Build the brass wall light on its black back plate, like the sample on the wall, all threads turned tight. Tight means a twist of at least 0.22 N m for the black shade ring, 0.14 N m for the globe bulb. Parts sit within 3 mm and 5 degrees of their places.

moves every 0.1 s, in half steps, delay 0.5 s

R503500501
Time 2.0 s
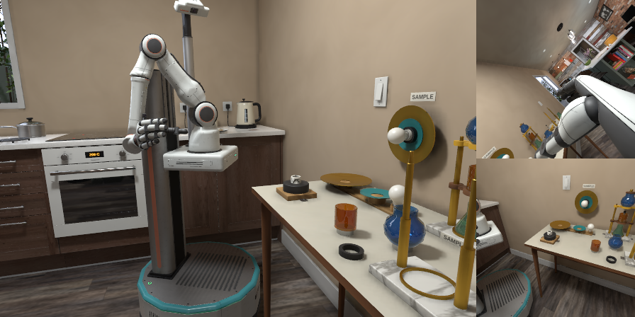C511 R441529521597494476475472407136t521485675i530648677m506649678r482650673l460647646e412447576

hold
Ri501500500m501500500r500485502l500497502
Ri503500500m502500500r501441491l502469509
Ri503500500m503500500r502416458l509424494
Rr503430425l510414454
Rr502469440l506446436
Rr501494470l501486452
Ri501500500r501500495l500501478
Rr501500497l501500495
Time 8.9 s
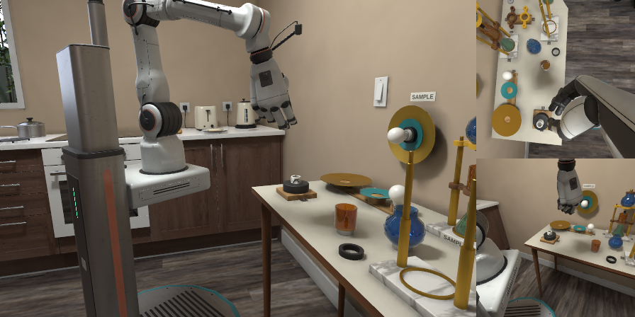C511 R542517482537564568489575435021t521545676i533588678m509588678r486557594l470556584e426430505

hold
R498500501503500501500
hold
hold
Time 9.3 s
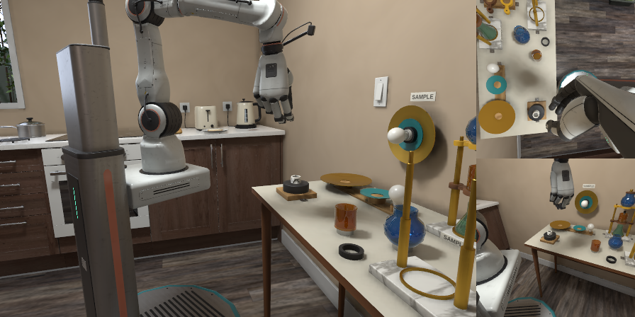C511 R543515491530568567474573437024t521543677i533589678m509589678r486557594l469556585e430430502

hold
R500506500e500506500
R500518500e500518500
R501532502e500532500
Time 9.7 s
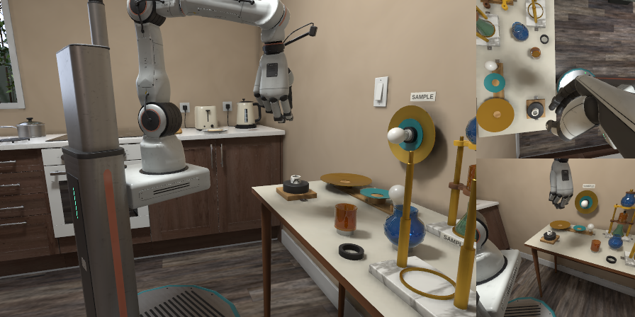C511 R543515491530567568473574438024t521543677i533589678m509589678r486557594l469556585e431430502

R499542503e500540500
R498550501e500542500
R500548500e500542500
R500544500e500542500
R500542500e500542500
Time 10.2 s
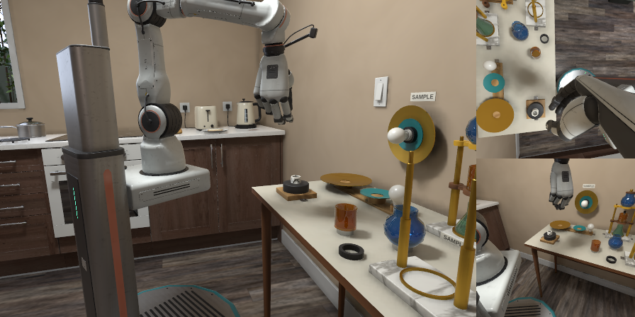C511 R543518491530567568473574438024t521543677i533589678m509589678r486557594l469556585e431434502

R498542501e500542500
R500536500e498540501
R500536500e500540500
R500538500e500540500
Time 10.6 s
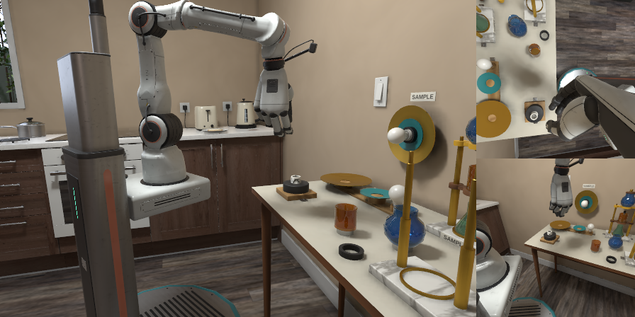C511 R543528491530567568473574438024t521543677i533589678m509589678r486557594l469556585e431443502

R498538501e500540500
R498540501e500540500
R500538500e500540500
R501540502e500540500
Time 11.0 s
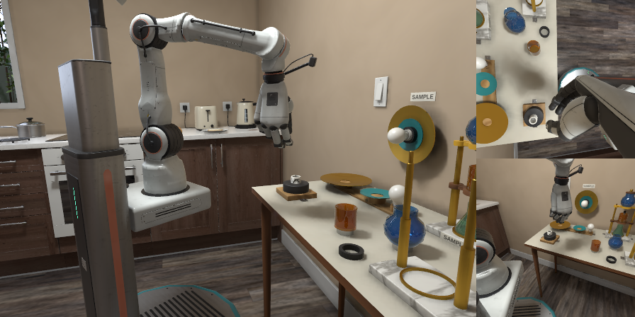C511 R543537491530567568473574438024t521543677i533589678m509589678r486557594l469556585e431452502

R501540502e500540500
R500530500e498540501
R500520500e498536501
hold
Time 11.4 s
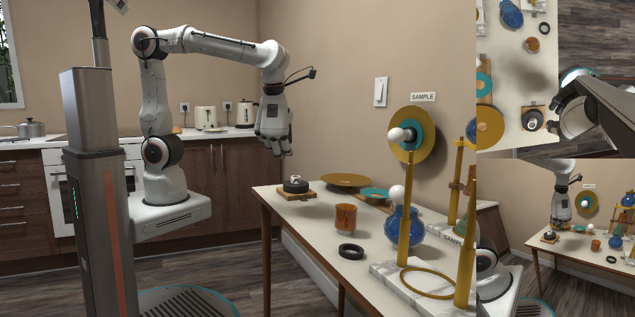C511 R543546491530567568473574438024t521543677i533589678m509589678r486557594l469556585e431461502

hold
hold
hold
hold
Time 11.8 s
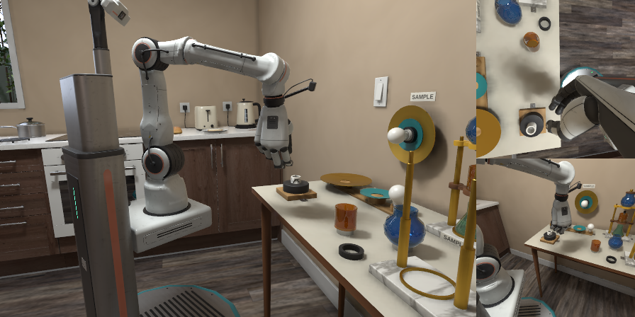C511 R543554491530567568473574438024t521543677i533589678m509589678r486557594l469556585e431469502

R513502506
R532504513500502500500
R558512521500504500500
R577518527500506500500
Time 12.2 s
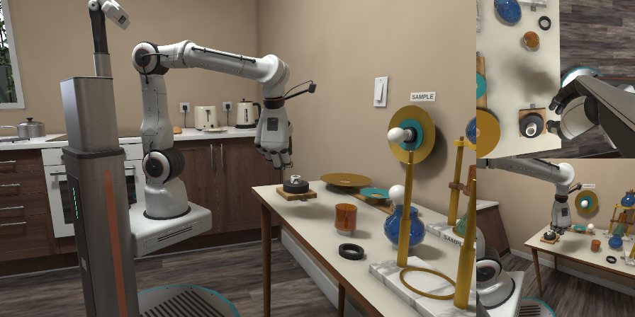C511 R543554491530567568473574438024t521543677i533589678m509589678r486557594l469556585e431469502

R589524533500506500500
R594528536499506498500
R597532537501508497500
R595534538501508497500
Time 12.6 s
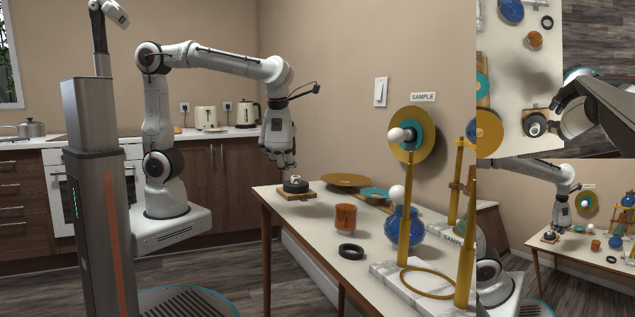C511 R550555494530567567472574439024t521543677i533589678m509589678r486557594l469556585e437469500

R593536538501508497500
R587536538501508497500
R575536534
R561534530501506496500
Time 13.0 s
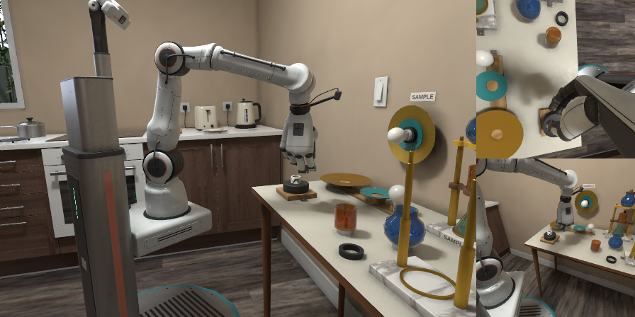C511 R570561501533568566469573440024t521543677i533589678m509589678r486557594l469556585e455472498

R542526524
R523516513
R508506506
R501500502500502500500
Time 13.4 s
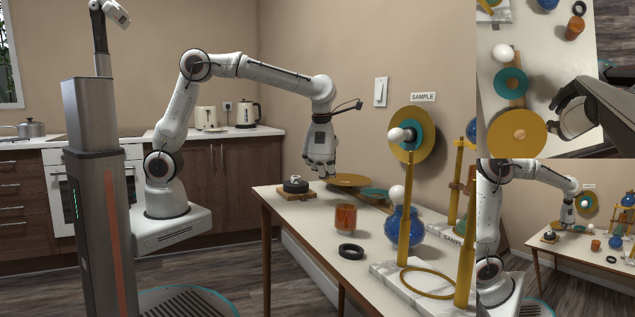C511 R590570509535568564466573441024t521543677i533589678m509589678r486557594l469556585e473478498

hold
R497498499
hold
hold
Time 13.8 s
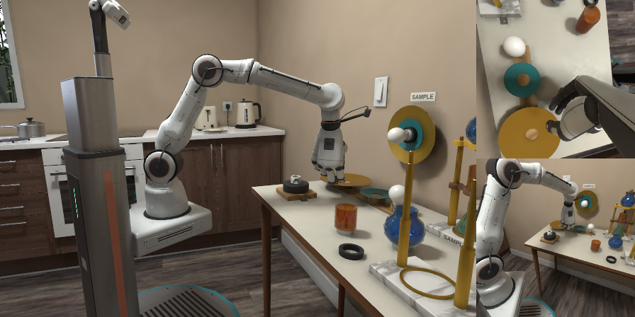C511 R596574513537567564466574442024t521543677i533589678m509589678r486557594l469556585e479481499

hold
R496496501
hold
hold
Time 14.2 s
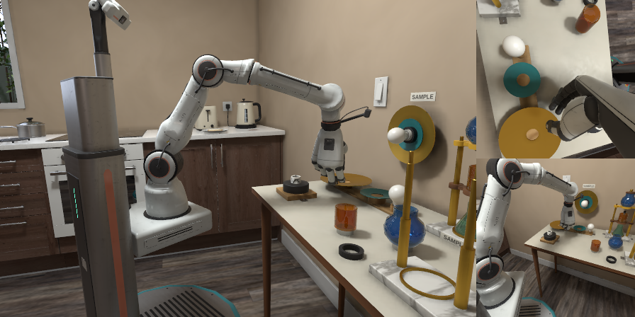C511 R596574512538567564465574442024t521543677i533589678m509589678r486557594l469556585e479481499

hold
R499506498
R500514500
R498528501
R499536503
R501540504
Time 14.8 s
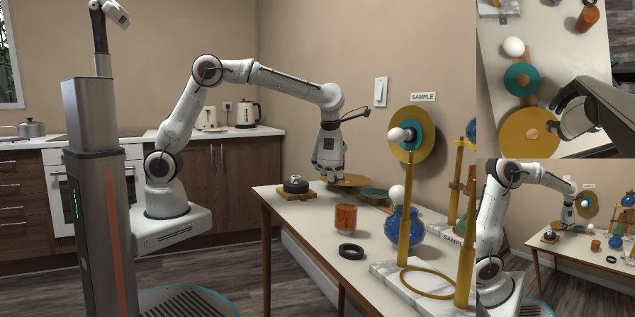C511 R596574513538567563465574442024t521543677i533589678m509589678r486557594l469556585e478481499

R502538506
R504528511
R508514516
R511506521
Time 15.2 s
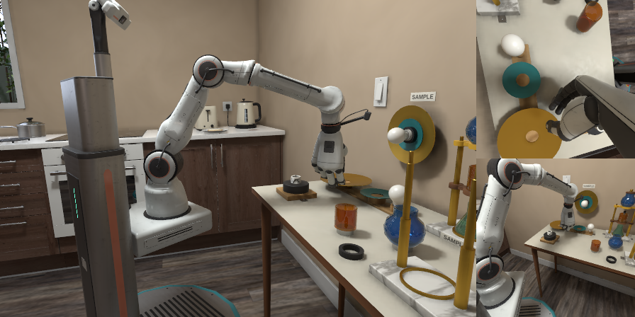C511 R596579513537568564465574442024t521543677i533589678m509589678r486557594l469556585e480482499

R512502523t500504500i500496500m500497500
R508498518t500506500i500494500m500495500
R504496513t500506500i500493500m500495500
R502498506t500505500i500493500m500495500
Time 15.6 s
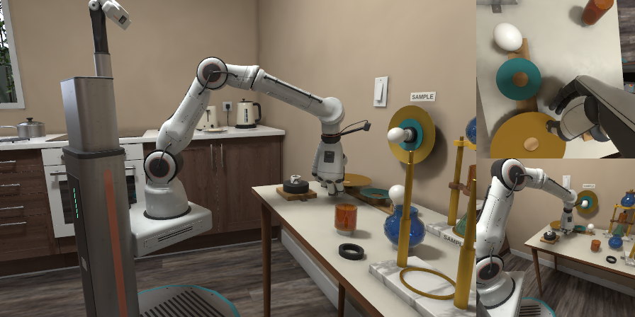C511 R597586515538567564466574442024t521543677i533589678m509589678r486557594l469556585e483483500

R501498502t500505500i500493500m500495500
R499498503t500505500i500493499m500495500
Rt500505500i500499499m500495500
Rt500502500m500495500
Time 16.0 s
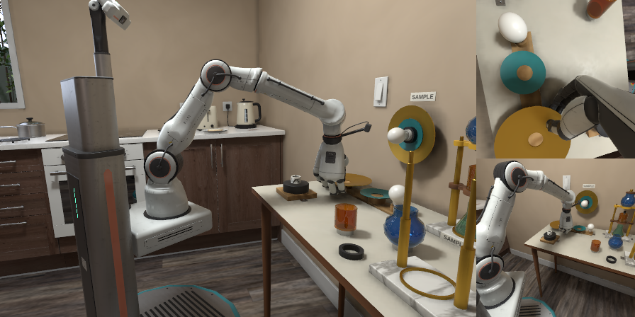C511 R600587519538568563465574442016t521548677i533585679m509585678r486557594l469556585e485485501

R500498500t500500499m500495500
Rt501512496i499491498m499494497r500500498l501500498
Rt503526490i497486495m499489493r500500496l501500496
R498496501501500497500t504535485i496482493m499485490r500500496
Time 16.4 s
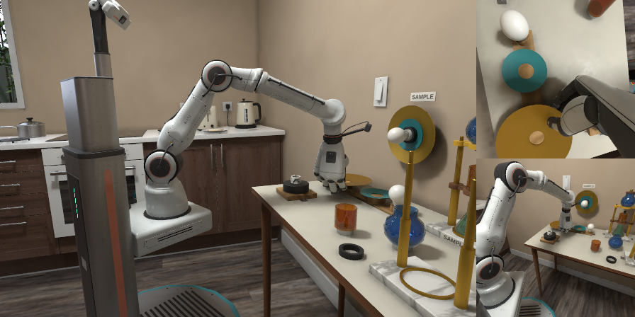C511 R600587520538567564465574442004t521553677i534577679m509579678r486557594l469556585e485485501

R497490499505500496500i496484493r500500496l501501496
R495482497511500494500r500500496l501501496
R494470496518500490500r500500496
R494458496525500485500t504531487r500501496l500501497
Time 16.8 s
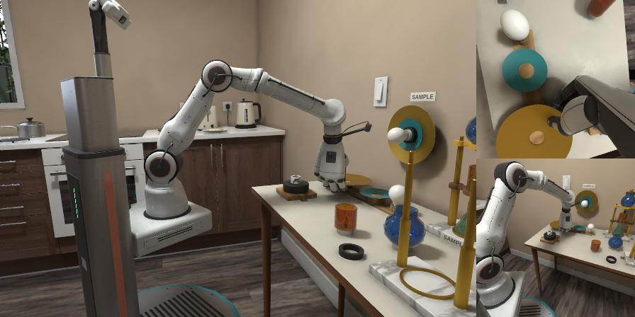C511 R601587520538567564465574442000t521555676i534577678m509576678r486557593l470556584e485485501

R493452492530498482500m497486493r499501496l500501497
R492450488534498480500
R486452484534498480500m498487494r499501496l500501497
R478454480532496481500
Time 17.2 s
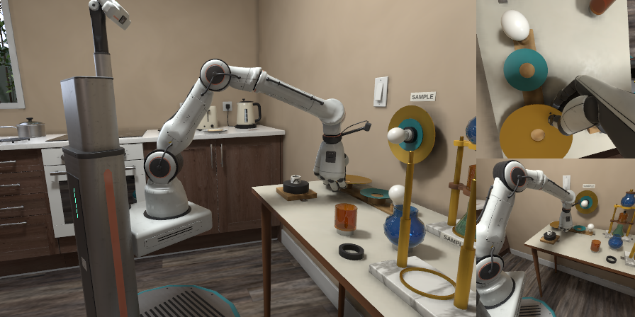C511 R600584520540562568468579447000t522558676i533576677m511576677r486557587l470557578e482483500

R462458475525492485500t504533485m499488494r500502498l500501498
R442466471516484492500
R420472468511476496500r500502499
R406476464506470498500
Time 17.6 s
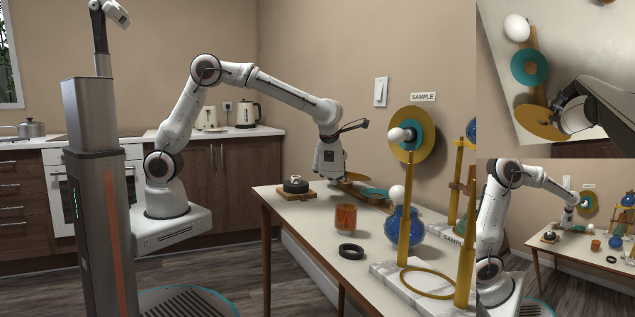C511 R600574519547540579480592466000t521556676i533574677m509574676r486558583l470558575e475479495

R399478464506468498500
R402480465506468498500
R408486465508470499500
R420490468510472499500
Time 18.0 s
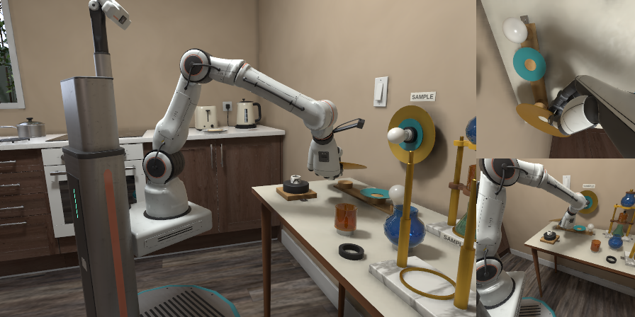C511 R590565514542523588490597479000t521556676i533574677m509574676r486560580l469559573e468476492

R442494477508478499500
R464498487506484498500
hold
R496500499
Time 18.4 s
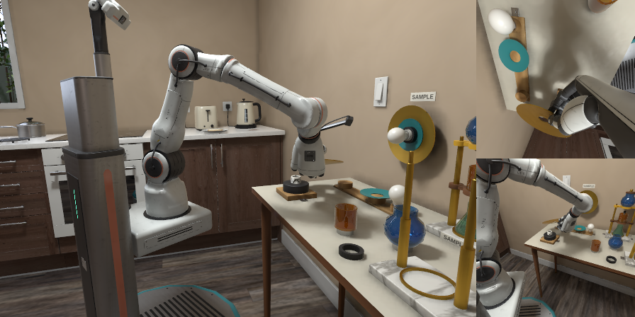C511 R567561506523520595496598481000t521556676i532574677m509574676r486560580l469559573e461474490

R498498501
hold
R498498501503500501500
hold
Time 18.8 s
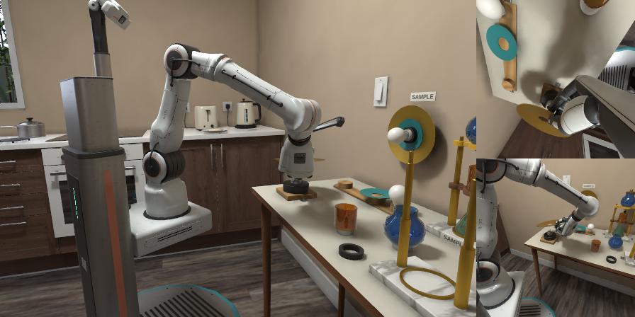C511 R556560502510515598499599485000t521557676i532574677m509574676r486560580l469559573e461474488

R500502500
R498510501504500499500
R498522501506500500500m499489495
R498536501508500499500
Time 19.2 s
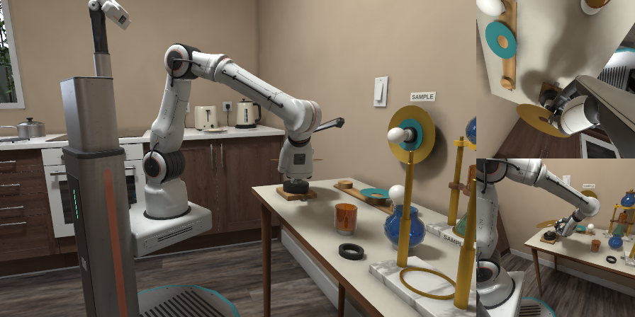C511 R555560502510515598499599485000t521556676i532574677m509575676r486560580l469559573e461474488

R501542502508500499500
R501542502509500501500
R498540501506500500500
R498532501
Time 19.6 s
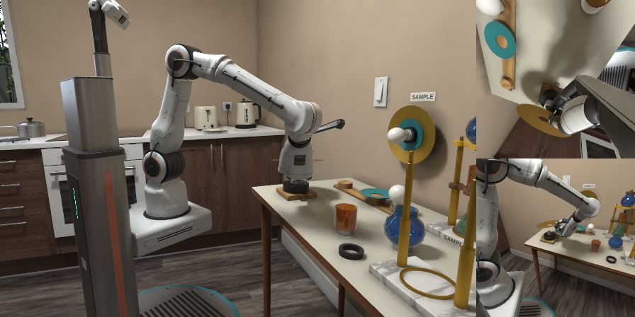C511 R555561502510513599499599487000t521556676i532574677m509574676r486560580l469559573e463475487

R498526501
R498522501
R498518501498502501500
R500514500492502501500
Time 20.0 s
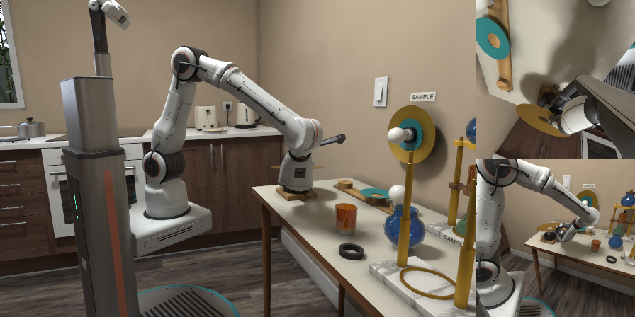C511 R556570502509507599498600493000t521557676i533574677m509575676r486560580l469559573e468478483

R499510503485500501500
R499506503480500503500
R499502503477500501500
R499502503475500502500
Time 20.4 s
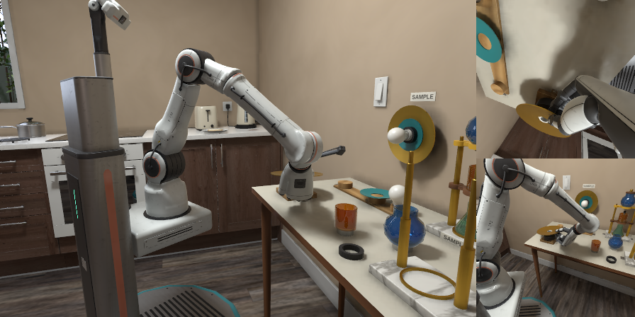C511 R556576502509507599499600493000t521557676i533574677m509575676r486560580l469559573e470479482

R499502504475500502500
R499502504477500501500
R499502504481500500500
R499502504485500501500
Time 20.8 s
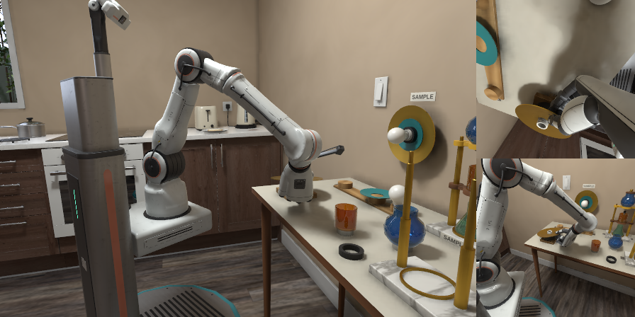C511 R556579502509519598498598481000t521557676i533574677m509575676r486560580l469559573e467477485

R497500505492500501500
hold
hold
hold
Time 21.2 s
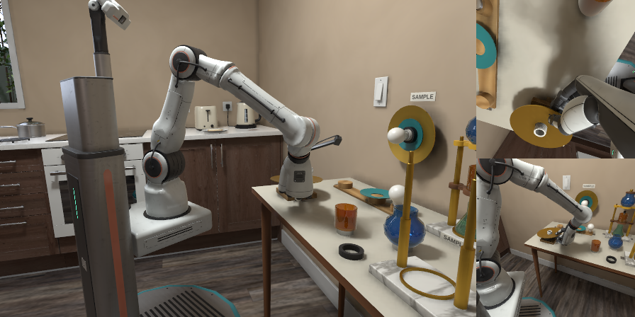C511 R556581502509535593497593465000t521558676i533575677m509575677r486560580l469559573e463475490

R499500503498500501500t502516494i499492497m499493497
R498500501t500499500i500499500m500499500
R499500498i500501500m500501500
R499500496t500499500i499502500m500501500
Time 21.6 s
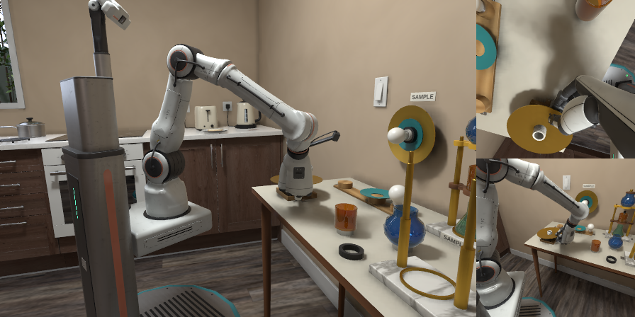C511 R556582502509540591497592460000t521558675i533575677m509576677r486560580l469559573e462474491

R498498488t500499499i500502499m500502499
R496496480t500498500i500502500m500502500
R497490472496500501500t500491500i500509500m500510500r500499502l501498503
R497480465490500501500t500489501i500513500m499513500r500497509l501497505
R498462469483498499500i500513500l501497508
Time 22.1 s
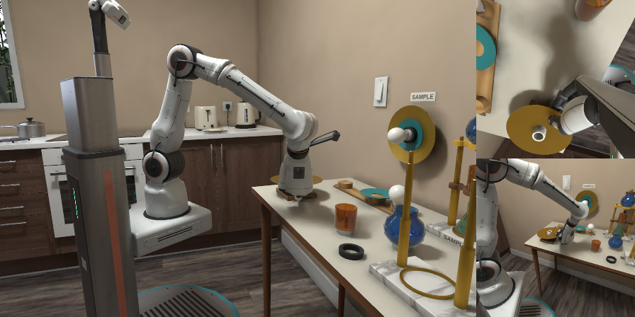C511 R556582502509541591496591459000t521556676i533577678m510577678r486560580l469559573e462474490

R501448478475496496500t500497501i501504501m500502501r500499504l500499505
R511448490472492491500t500494501i501504501m500503501r500500503
R522454497472488486500t500489500i500507500m500508500r500500503l501500502
R530468501475484483500t500484500i500513500m500514500l501499503
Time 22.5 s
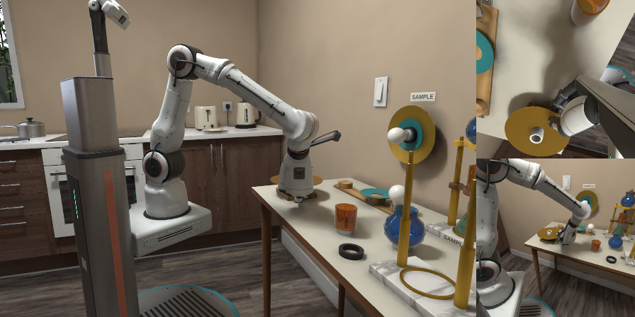C511 R555581496508543590496590457012t521550676i533583678m510584678r486560581l469558574e461474490

R536474501476482479500t500483500i500516500m500517500r500500503l501500502
R540482501476480479500t500483500i500517500m500517500r500500503l500500503
R543486502476480479500t500482500i500517500m500517500
R543490502478480480500t500482500i500517500m500517500
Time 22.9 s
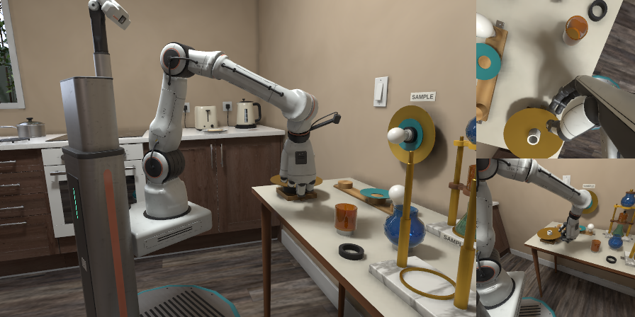C511 R557571492508558581502581442029t521542677i534593678m509592678r486557589l469556580e454472494

R545490502477478480500t501482500i500517500m500517500
R544494500477478482500t501483500i500517500m500517500
R545496502477476482500t500485500i500513500m500514500
R543498502477476482500i500508500
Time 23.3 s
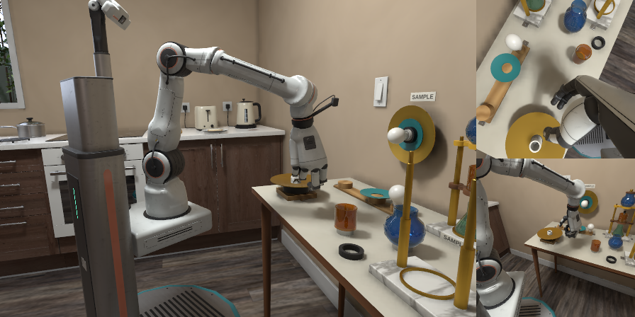C511 R565567491506571570522567430070t521521677i534613678m509613678r486557593l470556584e453471496

R543496502478476484500
R543498502478476484500
R543500502477476487500
R545500502477474487500
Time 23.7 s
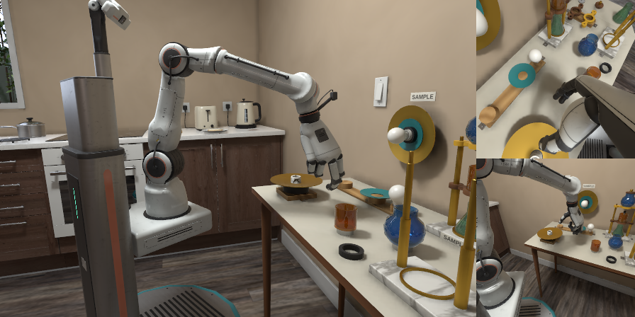C511 R575566490505582558543550425116t522498677i534636679m509635678r486557594l469556585e455472497

R545502502477474489500
R542504501478474491500
R541504503478472491500
R543504502478472492500
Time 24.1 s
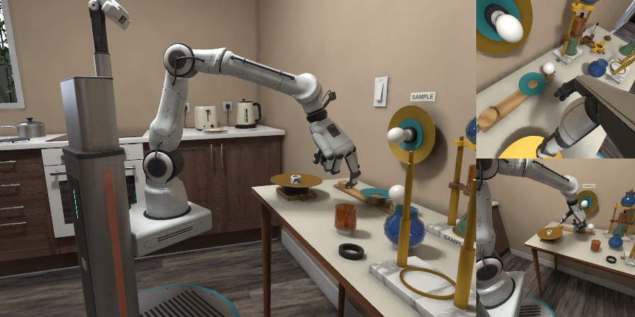C511 R584566490504590544562532428128t521491677i534641678m509641678r486557594l469556585e459473498

R543506502478472492500
R543508502479472494500
R541510503479472494500
R537512504480472496500
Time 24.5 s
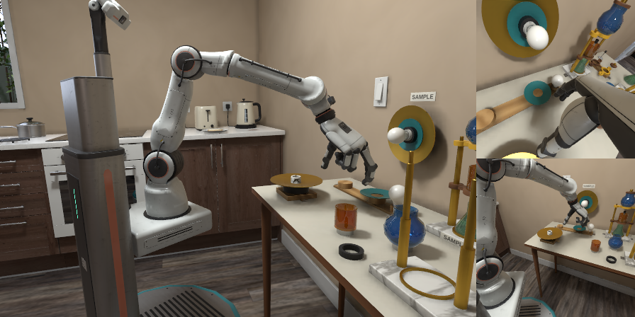C511 R594567489503596528577516439128t521491677i534641678m509641678r486557594l469556585e465474498

R534512506480474498500
R524510503487482498500
R513506502491488499500
R504502501
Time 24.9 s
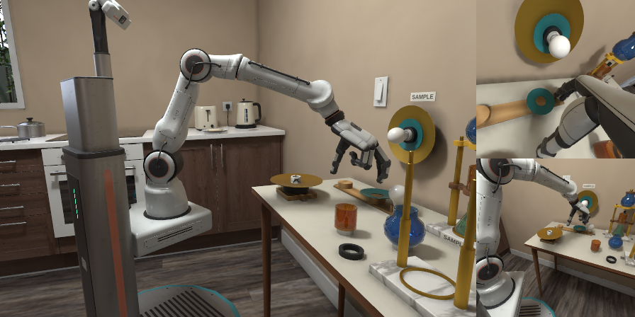C511 R604569489501599512590504456128t521491677i534641678m509641678r486557594l469556585e472477499

hold
hold
hold
R505504503
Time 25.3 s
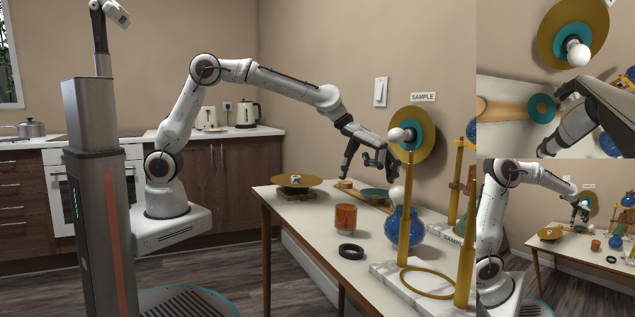C511 R611572489501600500596499471128t521491677i534641678m509641678r486557594l469556585e477480499

R515514506
R528526509
R537532511
R533536510
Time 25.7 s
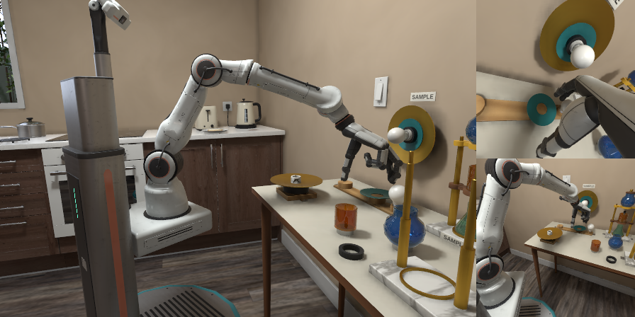C511 R612572489501600499596499473128t521491677i534641678m509641678r486557594l469556585e478480499

R526534508
R514528504
R505522503t500502500i500499500m500498500
R502514499t500507500i500493500m500492500
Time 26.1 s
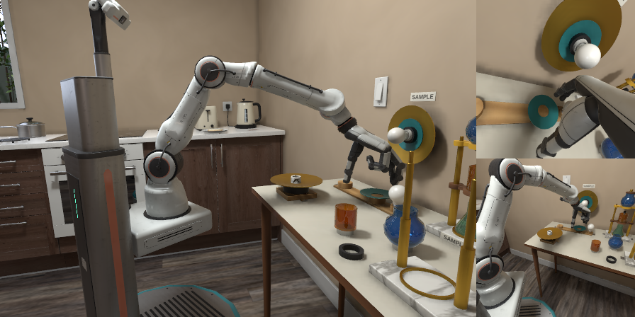C511 R616577490501600499596499473128t521491677i534641678m509641678r486557594l469556585e484484499

R500510500t500510500i500490500m500489500
R498506501t500510500i500490500m500489500
Rt500509500i500491500m500495500
R498500501t500498500i500502500m500500499
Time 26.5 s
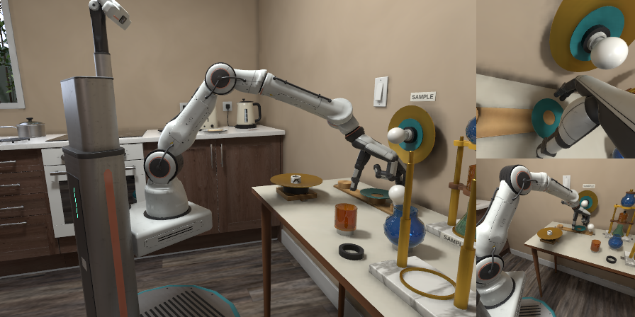C511 R621584492501600499596499473128t521491677i534641678m509641678r486557594l469556585e489488500

Rt500502501i500502500m500498500r500500498l501500498
Rt500504501i500501500m500497500r500500496l501501496
Rr500500496
Rr500500496l501501496
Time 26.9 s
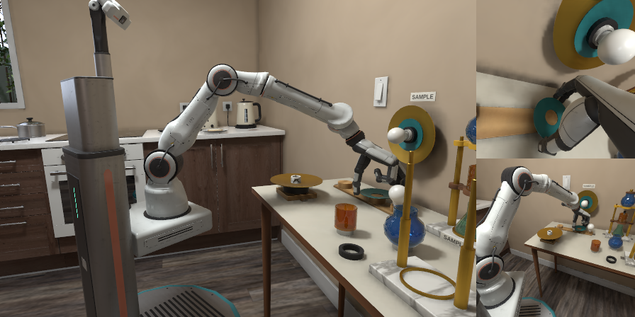C511 R622587492501600499596499473107t521502677i534630679m509630678r486557594l469556585e490488500

Rr500500496l501501497
Rr500500496l500501497
R497492499r500501496l500500497
R496484499r500501496l500501497
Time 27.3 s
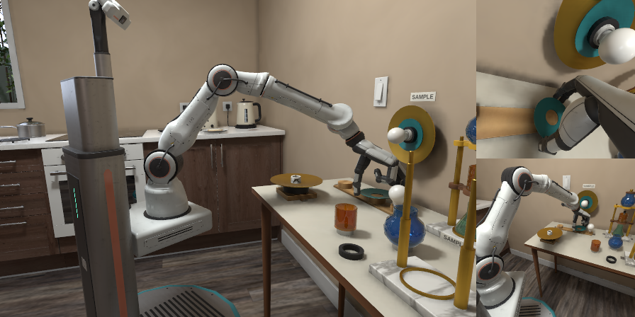C511 R622587492501600499596499473107t521502678i534631679m509630678r486557591l470556582e490488500

R485472499l500501497
R470460498r499501497
R444450498t500503500r499502498
R422448501l500500499
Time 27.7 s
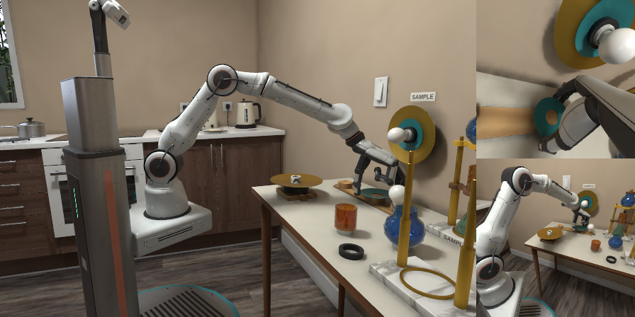C511 R622587492501600499596499473107t521502678i534630679m509630678r486558586l470557578e490488500

R408450508
R403454518i500499500
R401458527t500504500m500497500
R402462535
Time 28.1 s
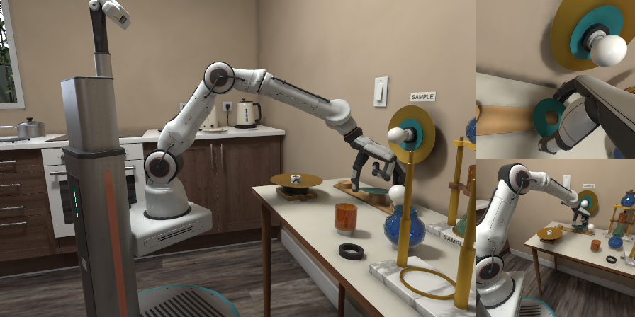C511 R618581491502600499596498473107t521502678i534631679m509630678r486559582l469558575e482483500

R405468542m500496500
R405474549i500498500
R406482553t500504500
R410490558
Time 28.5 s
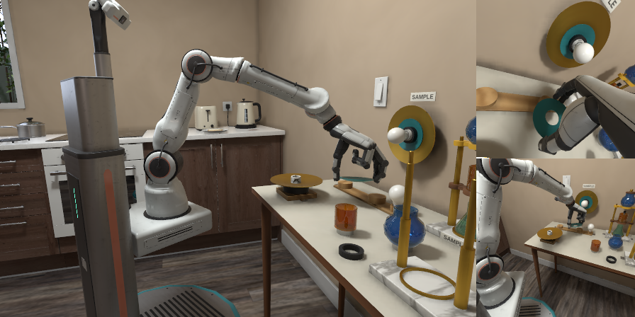C511 R598570494503600499596497473106t521502677i534630678m509630678r486560581l469558574e462473501

R415502562
R424516561t499506501m500495500
R441530551
R461536541
